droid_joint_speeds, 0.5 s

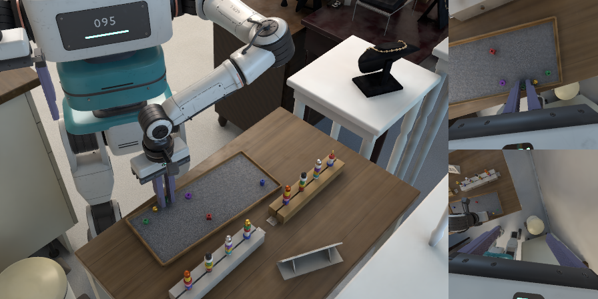R joints 142 36 -114 89 -50 101 -132, 426 -200 384, 0 0 -100, 0 -100 0, 128. L joints 95 20 -112 104 -90 69 101, 400 53 26, 0 0 -100, 30 -95 0, 15. Torso joints 388. Camera 1153 -35 966, -66 21 -72, 30 95 0

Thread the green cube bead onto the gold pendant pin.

[0.00, 0.00, 0.00, 0.01, 0.00, -0.01, 0.00, 0.00, 0.26, 0.49, 0.04, 0.28, 0.17, 0.15, -0.52, 0.93, 0.002]
